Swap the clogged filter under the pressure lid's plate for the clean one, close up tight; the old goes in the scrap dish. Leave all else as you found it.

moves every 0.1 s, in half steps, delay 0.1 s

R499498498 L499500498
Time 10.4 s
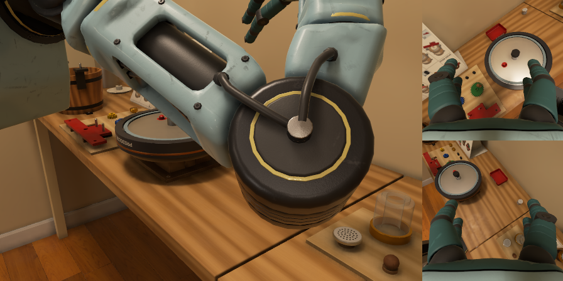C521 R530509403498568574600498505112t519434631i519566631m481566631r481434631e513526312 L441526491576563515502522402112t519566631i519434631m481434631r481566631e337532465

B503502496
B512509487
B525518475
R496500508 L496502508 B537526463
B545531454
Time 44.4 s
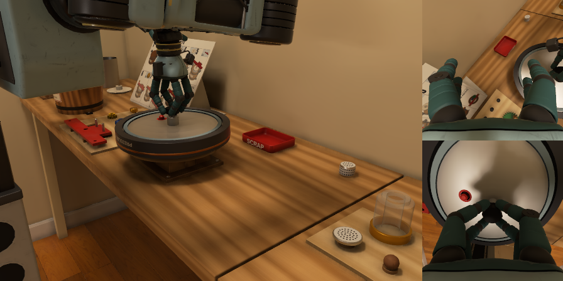C521 R474563475500600500587500452008t519488629i519512630m481512630r481486631e523506416 L478526525577563493473521406112t519566631i519434631m481434631r481566631e370532530

R499492494500364500500
R499492494501402498500
hold
hold
R500500497500496500500
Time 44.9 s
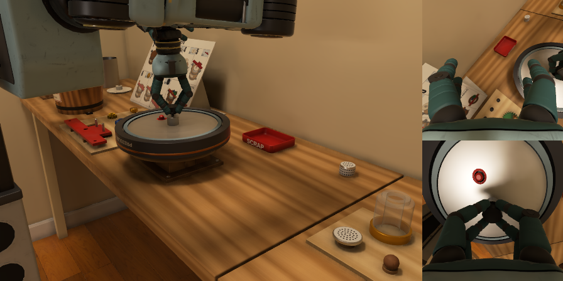C521 R474562475500600501597499523008t519489629i519512630m481512630r481486631e524503416 L478526525577563493473522406112t519566631i519434631m481434631r481566631e370532530

hold
hold
Rt499505498i501486494m501486494r501518492
R501490496i501486494m501486494r501518492
R501476496i501486494m501486494r501519491
R516464495508502499500i501486494m501485493r501519491
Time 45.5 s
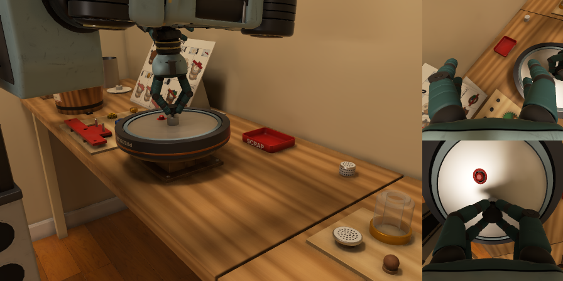C521 R474561475500600500597500523009t519488629i519513630m481513630r481485631e524503417 L478526525577563493473522406112t519566631i519434631m481434631r481566631e370532530

R540464492520506497500t499507498i501485494m501484493r501521491
R566472491530508493500t499506498i501487494m501485493r501519491
R584484490537512490500i501486494m501485493r501519491
R593494492539514487500i501486494m501485494r501519492
R599498491541516485500i501486494m501485494r501519492
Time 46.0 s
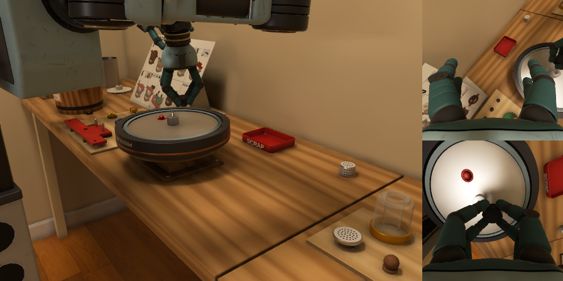C521 R483556475504599514598494519009t519488630i519513630m481513630r481485631e528501406 L478526525577563493473522406112t519566631i519434631m481434631r481566631e370532530

R604500490539518481500i501486494m501485493r501520491
R613500492537520480500
R622502493529522481500
R629504493518526486500t499508497i501484493m501482492r501522490
R629516493506526492500t499509496i501482491m501480490r501524488
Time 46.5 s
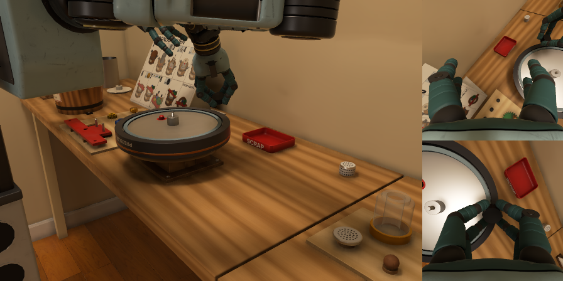C521 R506556474518590539598479502009t519488630i519513630m481514630r481485631e531502385 L478526525577563493473522406112t519566631i519434631m481434631r481566631e370532530

R624536494494526501500t499511495i501480489m501478489r501526486
R602560496484524511500i501480490m501478489r501525487
R574584497476524519500t499510496i501480490m501478489r501525487
R544598500472520524500i501481490m501478489r501525487
R522600501470518527500e496526566
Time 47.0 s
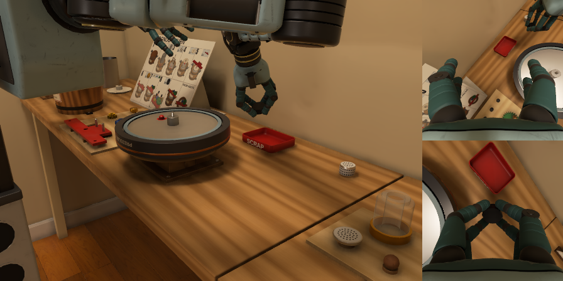C521 R530564473523592531597481486008t519488629i519512630m481513630r481486631e531504381 L478526525577563493473522406112t519566631i519434631m481434631r481566631e370532530

R506598502469516529500
R500594503467514528500
R497588500469512525500i501481490m501478489r501525487
R499576502476508519500i501481490m501478489r501525487
R498562499485506514500i501481490m501478489r501525487
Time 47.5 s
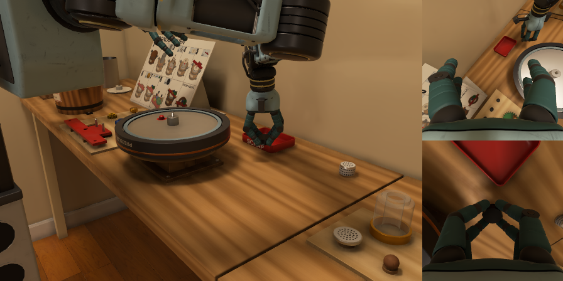C521 R533585473506600507597496477008t519488629i519512630m481513630r481486631e529510395 L478526525577563493473522406112t519566631i519434631m481434631r481566631e370531530

R498548499i501481490m501478489r501525487
R498532496i501481490m501478489r501525487
R497518498500500500500t499507498i501484493m501482492r501522490
Rt499505499i501488495m501485494r501518492
Rt499505498i501488494m501485493r501519491
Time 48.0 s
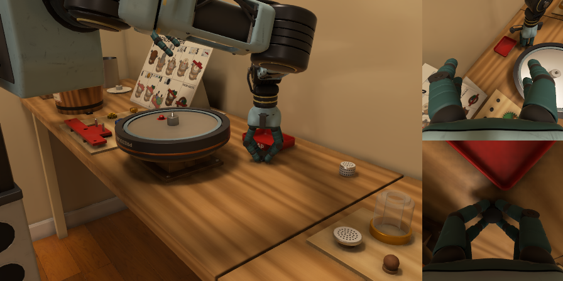C521 R532595473499600500597501475008t519488629i519512630m481513630r481486631e527515401 L478526525577563493473522406112t519566631i519434631m481434631r481566631e370531530

Rt499507497i501485493m501482492r501521490
Rt499509496i501482492m501480490r501524488
Rt499507497i501485494m501484493r501519491
Rt500502499i500495498m500494498r500507497
Rt500498500i500501500m500501500r500499500
Rt500497500i500503500m500503500r500497500
Rt500495500i500505500m500505500r500495500
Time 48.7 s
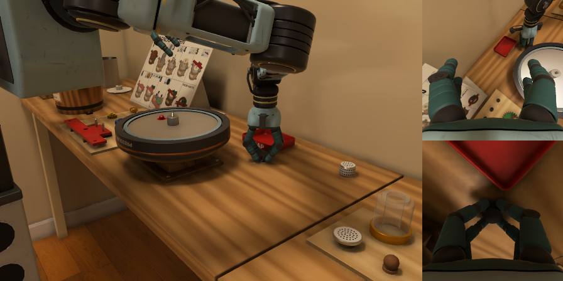C521 R532595473500600500597500475011t519487630i519514630m481515631r481484631e527515401 L478526525577563493473522406112t519566631i519434631m481434631r481566631e370531530

Rt500487501i500512500m500512500r500489500
R500500497t499486501i500514500m500513500r500489500
Rt500492501i500508500m500508500r500492500
Rr500497500
Rt500501500m500500501
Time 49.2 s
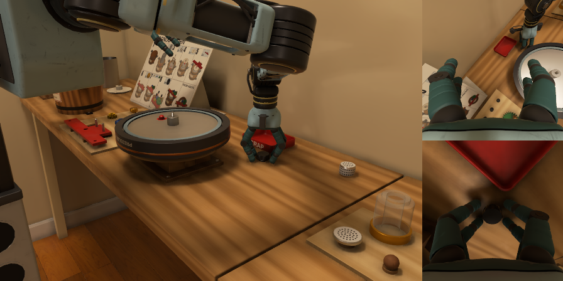C521 R532596473500600500597500475038t519473631i519527630m481527631r481473631e527515401 L478526525577563493473522406112t519566631i519434631m481434631r481566631e370531530

R498494499t500501500r500501500
R498476499501500498500m500499500
R498456499505502496500i500499501m500499500
R500432497516504489500
R498416496526508485500
R499406494535510479500
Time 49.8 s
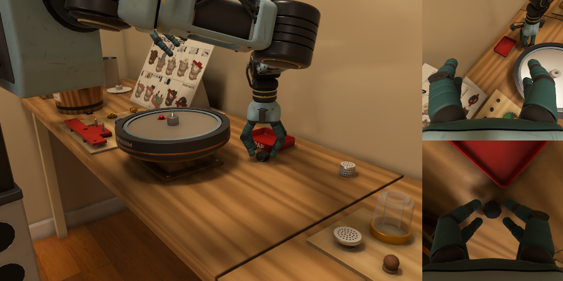C521 R532590473502600503597499474037t519474631i519527631m481527631r481473631e528512398 L478526525577563493473522406112t519566631i519434631m481434631r481566631e370531530

R496402495538514479500
R494398495541514481500
R485394497542516484500
R462394497542518491500
R435400497538520499500
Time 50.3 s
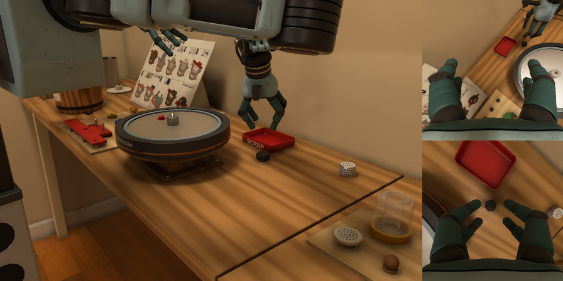C521 R532569473518594529593493464037t519474631i519526631m481527631r481473631e531505382 L478526525577563493473522406112t519566631i519434631m481434631r481566631e370531530

R403424500530520510500
R380450501520520520500
R366478503510520527500e503504532
R362490505500518530500
R359498505492518531500
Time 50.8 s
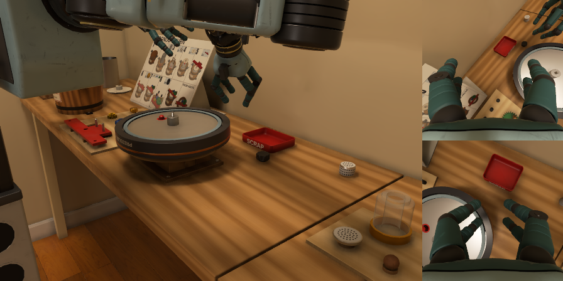C521 R513555473518588544587507451037t519474631i519526631m481527631r481473631e531504378 L478526525577563493473522406112t519566631i519434631m481434631r481566631e370531530

R358498504487518530500
R359498503487518525500
R367500501487516518500
R394506502489512512500
R426512500
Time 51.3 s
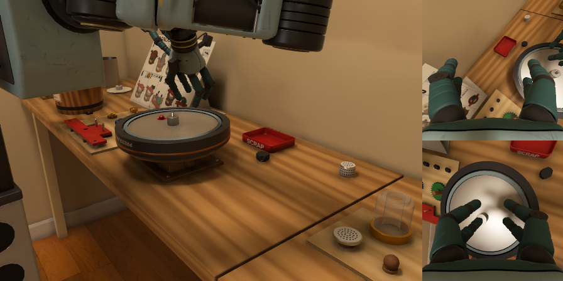C521 R484554475506593537577519439037t519474631i519526631m481527631r481473631e530506396 L478526525577563493473522406112t519566631i519434631m481434631r481566631e370532530

R458512499496504505500
hold
hold
R500500497
hold
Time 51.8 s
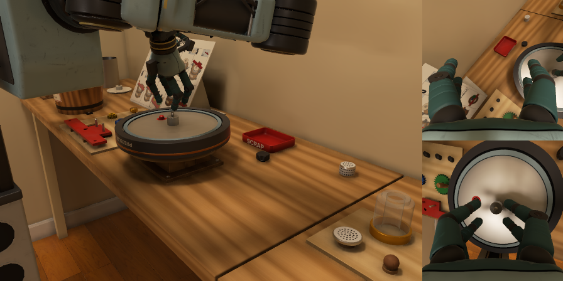C521 R474556475504594533574520436037t519474631i519526631m481527631r481473631e528509404 L478526525577563493473522406112t519566631i519434631m481434631r481566631e370532530

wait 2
R500504497497500500500t500504500i500494500m500495500r500505500
R498506499494500501500
R500512500487500500500t500504500i500494500m500495500r500505500
R500516500483500503500t500504500i500494500m500495500r500505500
R500522500478500503500t500504500i500494500m500495500r500505500
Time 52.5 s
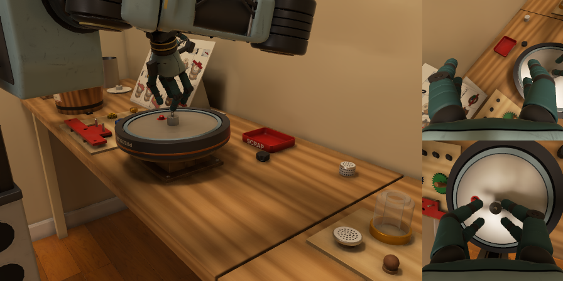C521 R474557475504595531574518435027t519477631i519521631m481522631r481478631e527509405 L478526525577563493473522406112t519566631i519434631m481434631r481566631e370532530

R499526502475500504500t500504500i500494500m500495500r500505500
R499528502473500503500t500504500i500494500m500495500r500505500
R499528502473500503500t500504500i500494500m500495500r500505500
R500526500473500503500t500504500i500494500m500495500r500505500
R498522499478500503500t500504500i500494500m500495500r500505500
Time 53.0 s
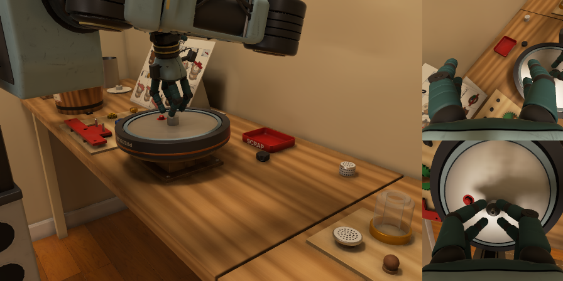C521 R474563475501599513574508433013t519484631i519512631m481515631r481485631e525510411 L478526525577563493473522406112t519566631i519434631m481434631r481566631e370532530

R498520499483500503500t500504500i500494500m500495500r500505500
R500520497489500502500t500504500i500495500m500495500r500505500
R500520497t500504500m500495500r500505500
R500520497497500500500t500504500i500499499m500495500r500499500
Rt500504500m500495500
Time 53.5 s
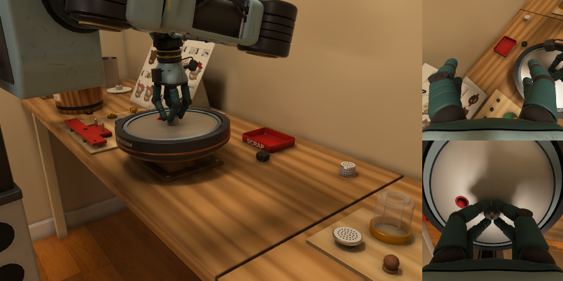C521 R474567475500600501574501432001t519489631i519507632m481509631r481490631e523511415 L478526525577563493473522406112t519566631i519434631m481434631r481566631e370532530

Rt500505500
R498504499t499500500i500497499m500498499r500503499
Rt499503498i500492497m500493496r500508497
Rt499506496i500487494m500488494r500513495
Rt500508496i500485493m500486493r500514494
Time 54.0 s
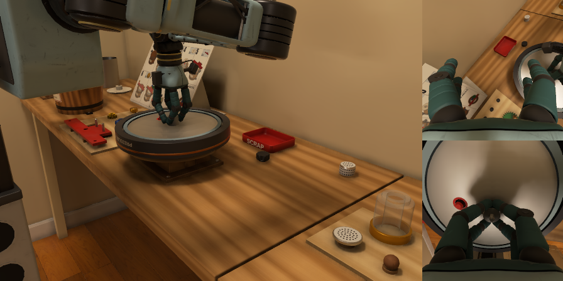C521 R474569475500600500574500432000t519492631i519507631m481506631r481490631e522512415 L478526525577563493473522406112t519566631i519434631m481434631r481566631e370532530

R498490499
R500470497m500488494
R500446497t499506497
R500422497
R512416487500502500500
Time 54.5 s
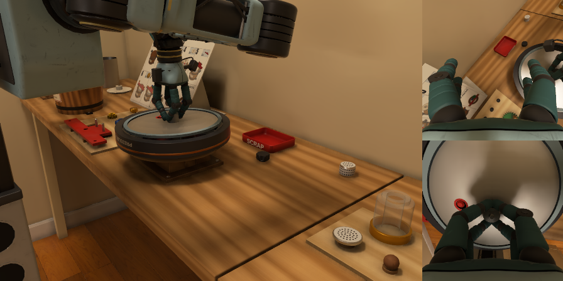C521 R475565475500600500573500432000t519493630i519506631m481504631r481491631e523511416 L478526525577563493473521406112t519566631i519434631m481434631r481566631e370532530

R537416467500508500500
R566434444500516500500
R592460426500522500500
R607482415500526500500
R612494409498526499500
